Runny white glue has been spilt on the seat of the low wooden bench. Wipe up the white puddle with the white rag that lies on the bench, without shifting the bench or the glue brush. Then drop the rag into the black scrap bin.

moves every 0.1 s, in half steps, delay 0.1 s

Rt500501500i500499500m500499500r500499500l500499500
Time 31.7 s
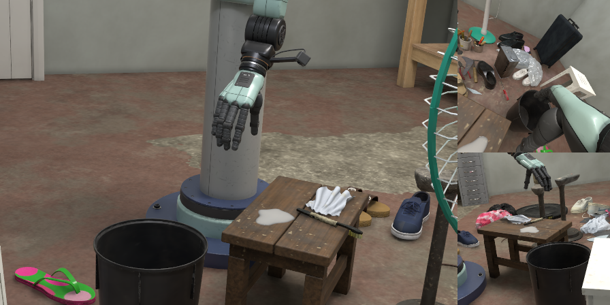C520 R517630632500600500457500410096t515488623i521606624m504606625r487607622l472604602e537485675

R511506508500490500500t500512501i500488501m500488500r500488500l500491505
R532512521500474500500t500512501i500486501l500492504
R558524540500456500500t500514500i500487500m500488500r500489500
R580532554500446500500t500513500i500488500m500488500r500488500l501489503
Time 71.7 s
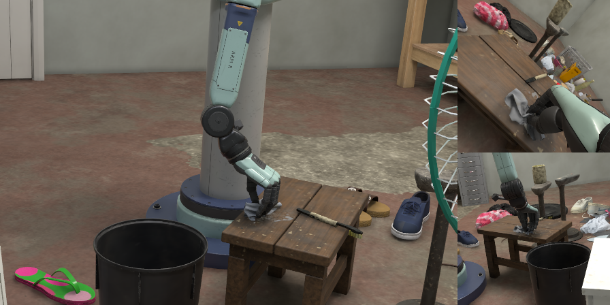C520 R531680651500600500598500479000t515540625i522552626m503546625r487547621l472549609e518537675

R526502464
R533502477
R527502496
R513502514
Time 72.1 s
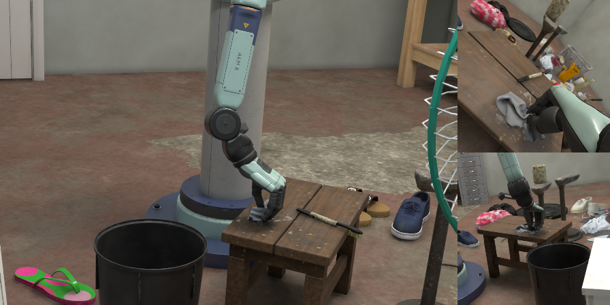C520 R535680646500600500598500479000t515540625i522552626m503546625r487547621l472549609e520538675

R496502525
R476502528
R465502520
R459504505
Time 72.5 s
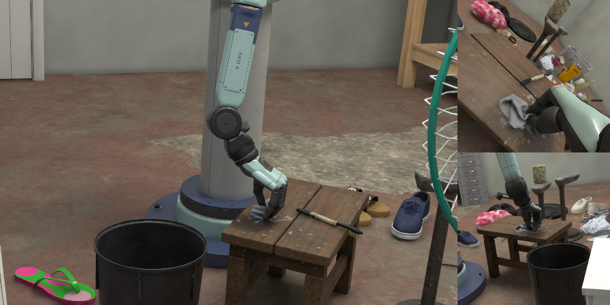C520 R535680649500600500598500479000t515540625i522552626m502546625r487547621l472549609e520537675

R466504496
hold
hold
hold
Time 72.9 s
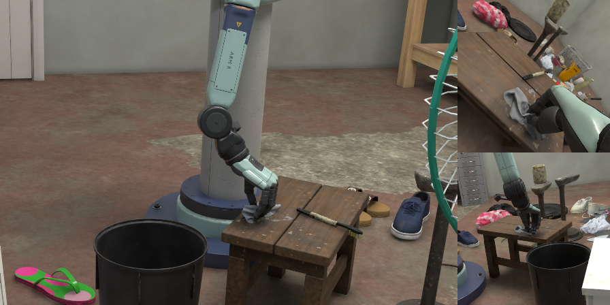C520 R530680649500600500598500478000t515540625i522552626m502546625r487547621l472549609e517538675

hold
R495502497
R491502482
R487502464
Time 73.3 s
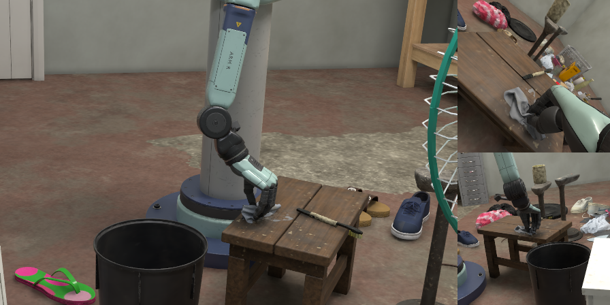C520 R530680649500600500598500478000t515540625i522552626m503546625r487547621l472549609e517538675

R497502449
R509502444
R527502458
R534502477
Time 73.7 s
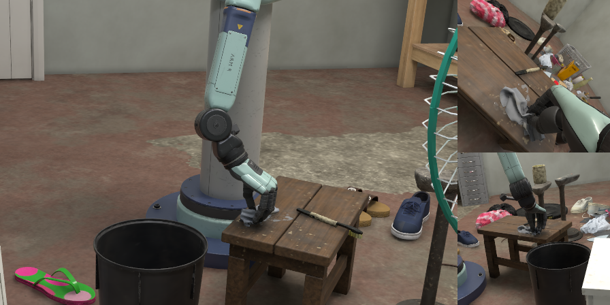C520 R530680642500600500598500479000t515540625i522552626m503546625r487547621l472549609e518540676

R528502503
R510502523
R483502527
R465502520
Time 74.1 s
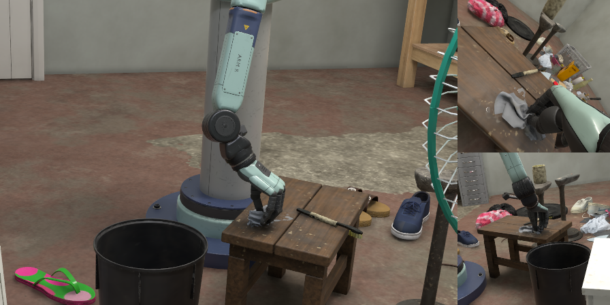C520 R533680642500600500598500479000t515540625i522552626m503546625r487547621l472549609e520540676

R461502497
R467504476
R492504460
R513502453
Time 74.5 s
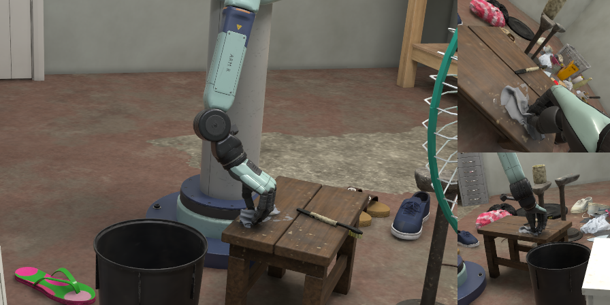C520 R528680641500600500598500479000t515540625i522552626m503546625r487547621l472549609e517541676

R537502456
R553502469
R555502490
R549502510
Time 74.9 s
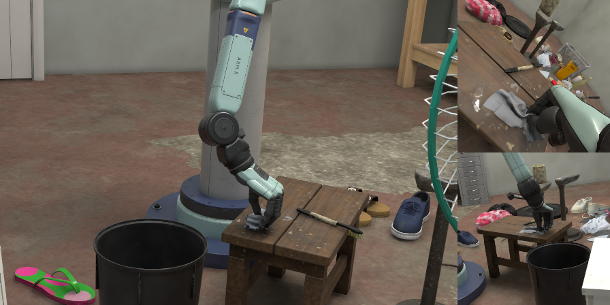C520 R533680635500600500598500479000t515540625i522552626m503546625r487547621l472549609e520544677

R526502527500502500500
R506502537
R482502534
R472504519
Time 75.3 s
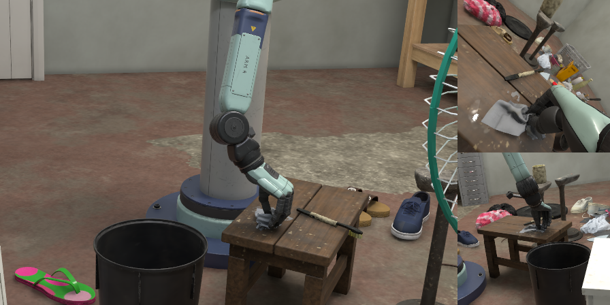C520 R538680639500600500598500478000t515540625i522552626m503546625r487547621l472549609e523542677

R481504492
R501504471
R528502463
R550502465
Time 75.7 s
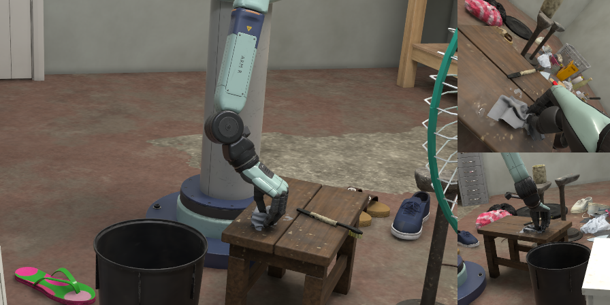C520 R535680638500600500597500478000t515540625i522552626m503546625r487547621l472549609e521541677

R561502482
R558502501
R540502523
R516502538
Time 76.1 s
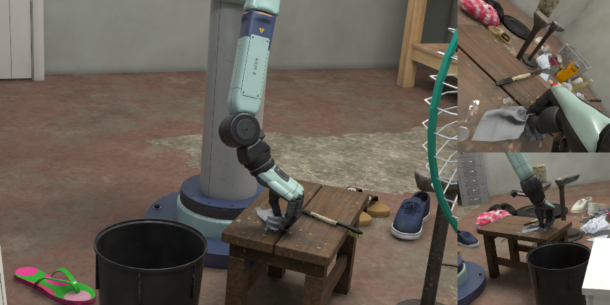C520 R544680635500600500597500478000t515540625i522552626m503546625r487547621l472549609e526543678

R490502545
R472502540
R466504523
R470504502
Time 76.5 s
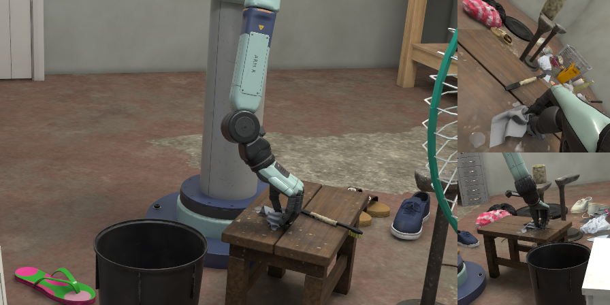C520 R543680641500600500597500478000t515540625i522552626m502546625r487547621l472549609e526540677

R488504480
R506502467
R528502467
R541502478
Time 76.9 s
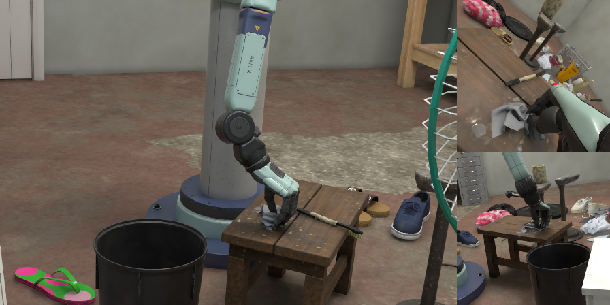C520 R542680639500600500597500478000t515540625i522552626m503546625r487547621l472549609e525541677

R536502501
R520502522
R496502534
R474502536
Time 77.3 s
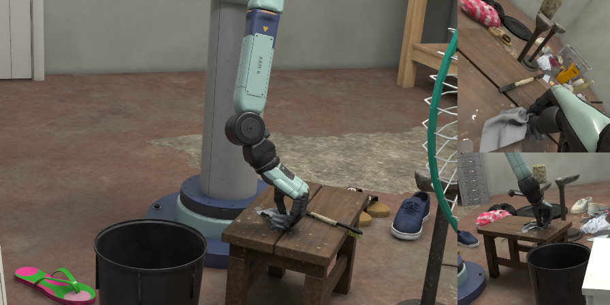C520 R546680639500600500597500478000t515540625i522552626m503546625r487547621l472549609e528541677

R463502523
R461502506
R471504482
R484504467
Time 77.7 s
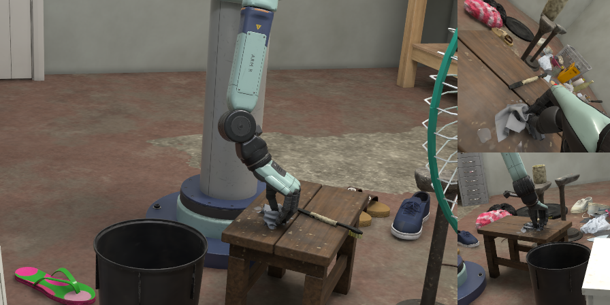C520 R541680642500600500597500478000t515540625i522552626m502546625r487547621l472549609e525539676

R500502457
R506502458
R510502469
hold
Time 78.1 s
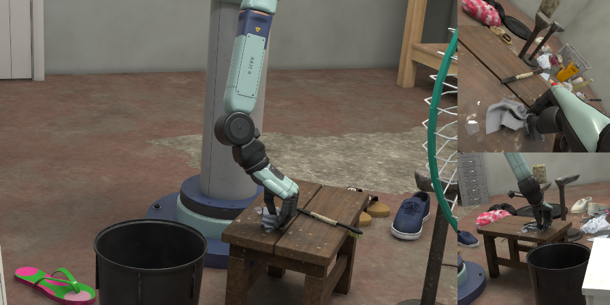C520 R541680636500600500597500478000t515540625i522552626m503546625r487547621l472549609e525542677

hold
hold
hold
R500480500
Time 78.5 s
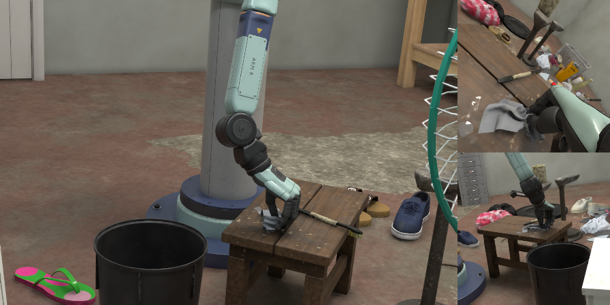C520 R541680635500600500597500478000t515540625i522552626m503546625r487547621l472549609e525543678

R498458499
R497422496
R491398495500502500500
R470384493500508500500
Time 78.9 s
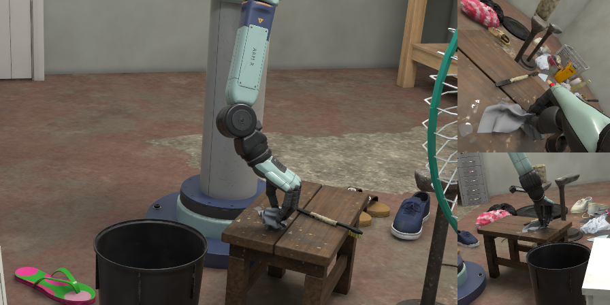C520 R541673635500600500597500478000t515540625i522552626m503546625r487547621l472549609e526537675

R442388490500514500500
R406416482500522500500
R381446478500524500500
R365474474503526499500
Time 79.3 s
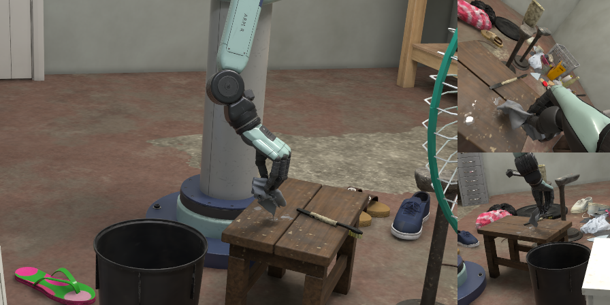C520 R531656633500600499595500470000t515540625i522552626m503546625r487547621l472549609e524518671

R360488474501524498500
R375494475500524500500
R398498480500520500500
R437498487500514500500
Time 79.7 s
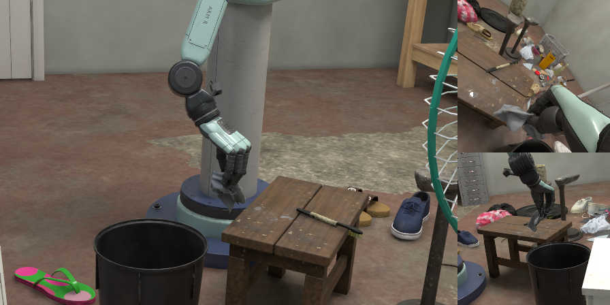C520 R510653628500600500590500457000t515540625i522552626m503546625r487547621l472549609e511517670

R469500495500508500500
hold
hold
hold
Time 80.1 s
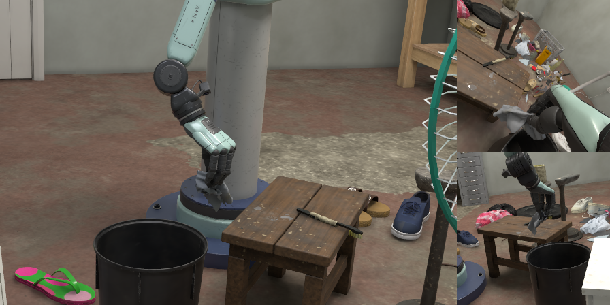C520 R504653627500600500588500452000t515540625i522552626m503546625r487547621l472549609e506518671

hold
hold
R504500502
R517502520500494500500
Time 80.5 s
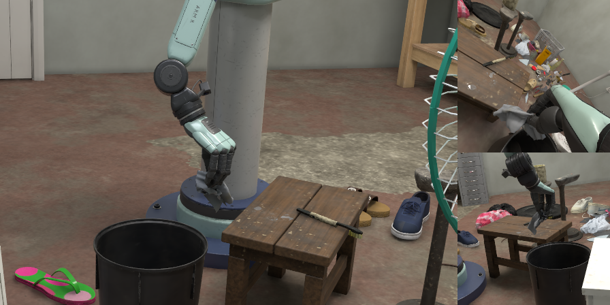C520 R504653627500600500588500452000t515540625i522552626m503546625r487547621l472549609e506517671

R535504541500490500500
R557508568500486500500
R572510587500484500500
R580510601500482500500
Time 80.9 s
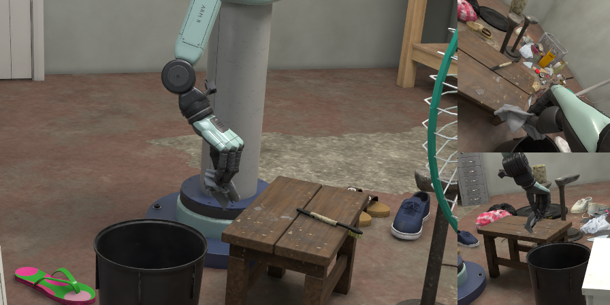C520 R510654634500600499590500457000t515540625i522552626m503546625r487547621l472549609e508516670

R583512605502480501500
R584520603502478501500
R578532597502478501500
R562562576500480500500
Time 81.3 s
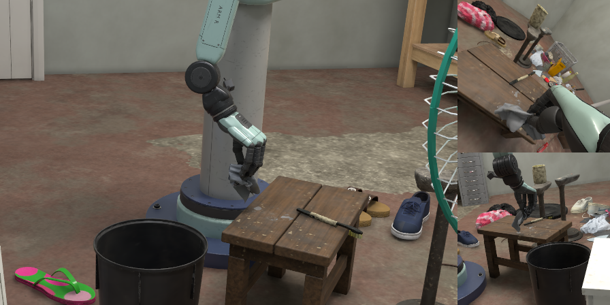C520 R523657651499600500595500467000t515540625i522552626m503546625r487547621l472549609e514513670

R542590554501480498500
R522606527501480498500
R510600512501480498500
R501578503500482500500
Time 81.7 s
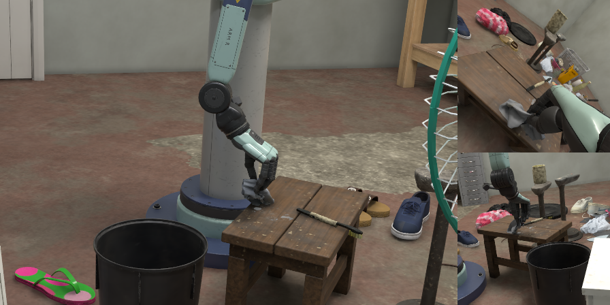C520 R530670660500600500598500479000t515540625i522552626m503546625r487547621l472549609e518523671

R500554500500484500500
R498530499
hold
hold
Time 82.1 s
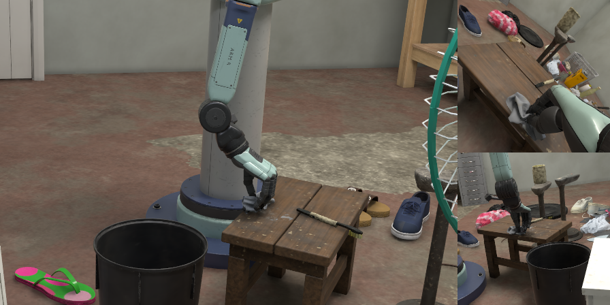C520 R530679660500600500599500487000t515541625i522552626m503546625r487547621l472549609e519535674

hold
hold
R503500506
R510502519
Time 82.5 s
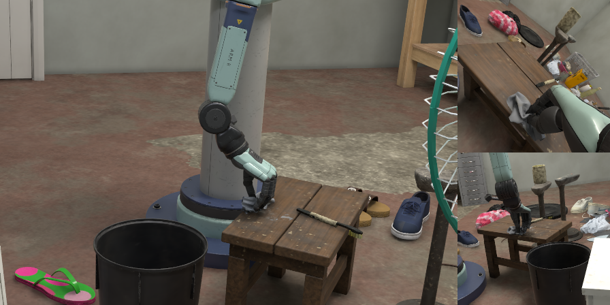C520 R530679660500600500599500487000t515541625i522552626m503546625r487547621l472549609e519536674

R517504523499500502500
R524504515
R521504495
R512502477
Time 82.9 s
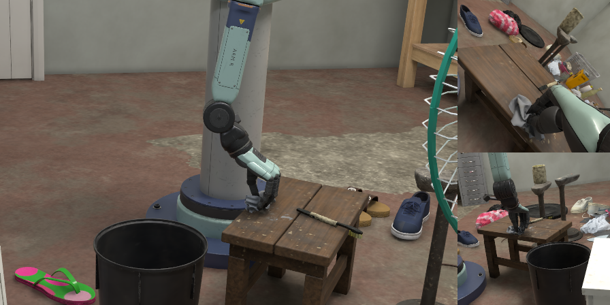C520 R533680663499600500599501487000t515541625i522552626m503546625r487547621l472549609e520535674

R497502467
R483502464
R475502474
R473502488
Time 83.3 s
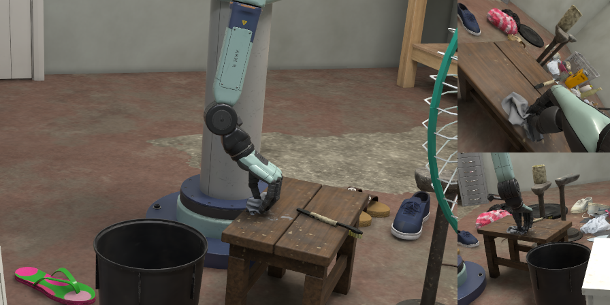C520 R532680658499600500599501487000t515541625i522552626m503546625r487547621l472549609e521536674

R478502507
R489502526
R501504537
R515504540
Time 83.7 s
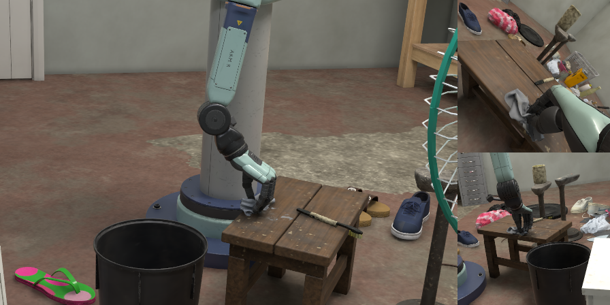C520 R529680659499600500599501487000t515541625i522552626m503546625r487547621l472549609e519536675

R524504531
R529502518
R524502497
R514502478
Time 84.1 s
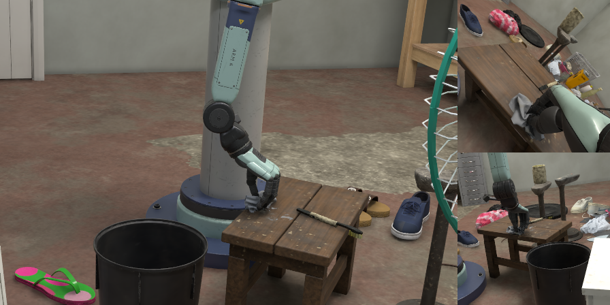C520 R533680663499600500599501487000t515540625i522552626m503546625r487547621l472549609e519535674

R501502464
R486502461
R477502470
R473502486
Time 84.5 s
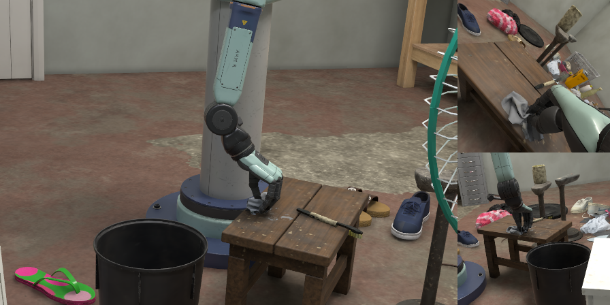C520 R533680658499600500599501487000t515541625i522552626m503546625r487547621l472549609e521536674

R479502505
R490504524
R503504533
R517504536
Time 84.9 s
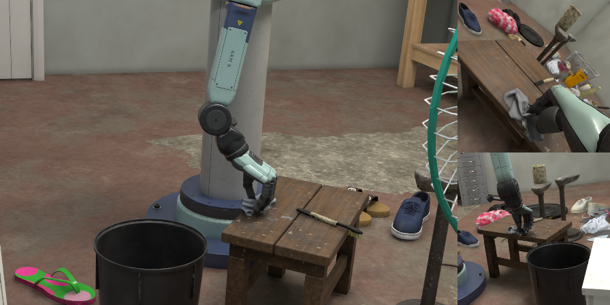C520 R530680658499600500599501487000t515541625i522552626m503546625r487547621l472549609e519536675

R525502529
R528502515
R527504496
R524504476
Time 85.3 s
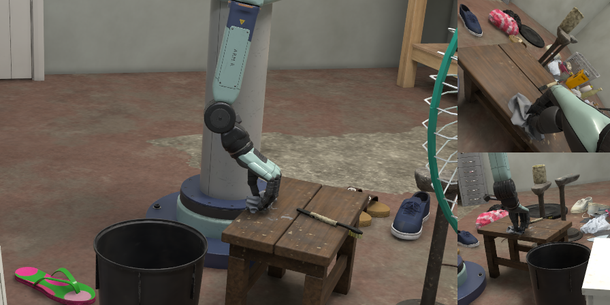C520 R533680662499600500599501487000t515540625i522552626m503546625r487547621l472549609e519535674

R523502460
R523502449
R526502446
R529502450
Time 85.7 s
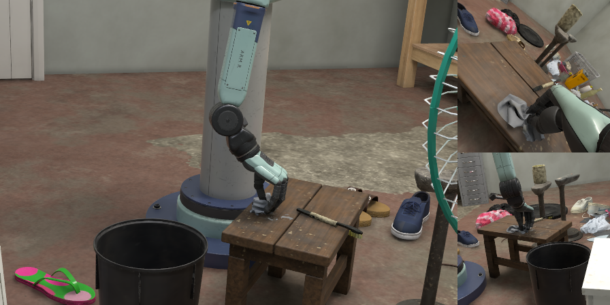C520 R537680657499600500599501487000t515540625i522552626m503546625r487547621l472549609e522536675

R529502459
hold
hold
hold
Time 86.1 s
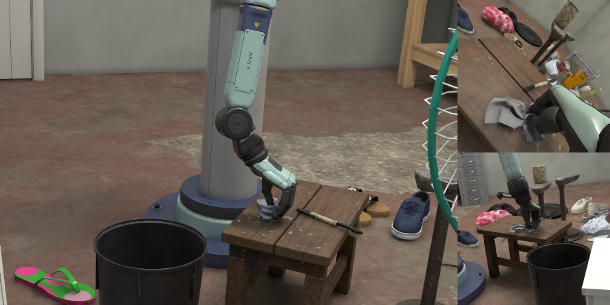C520 R540680650499600500599501487000t515540625i522552626m503546625r487547621l472549609e525537675

R501502498
hold
R504502497
R518502491499496497500
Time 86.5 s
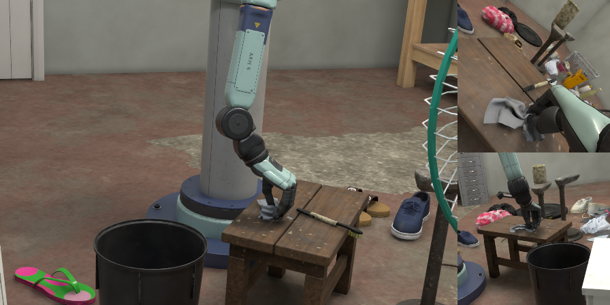C520 R541680650499600500599501487000t515540625i522552626m503546625r487547621l472549609e525538676

R535502485499490497500
R549502480499486497500
R552502482500484500500
R546502490500484500500
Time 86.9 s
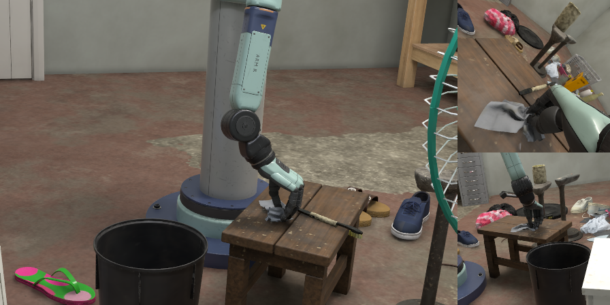C520 R546680648500600500600500492000t515540625i522552626m503546625r487547621l472549609e528539676

R535502502500484500500
R514502516500486500500
R494502524500486500500
R477504526500486500500
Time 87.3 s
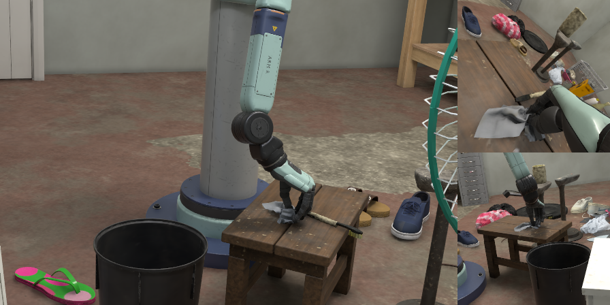C520 R551680648500600499600500500000t515541625i522552626m502546625r487547621l472549609e532540678

R466504521500486500500
R469504507
R475504491
R495504475
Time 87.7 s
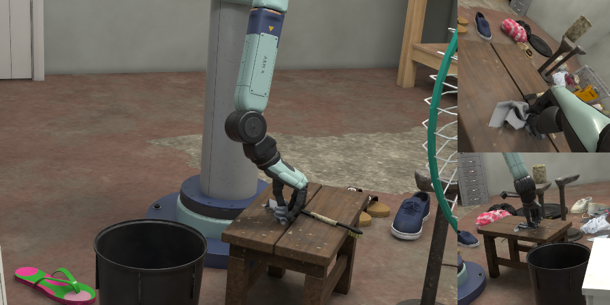C520 R546680651500600499600500507000t515541624i522552626m502546625r487547621l472549609e531540677

R512502468
R531502471500500500500
R539502482
R531502501
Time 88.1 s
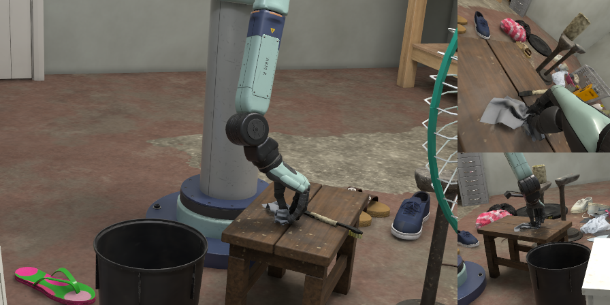C520 R548680646500600500600500508000t515541625i522552626m502546625r487547621l472549609e531542678

R518502518
R499502529
R479502532
R466504523
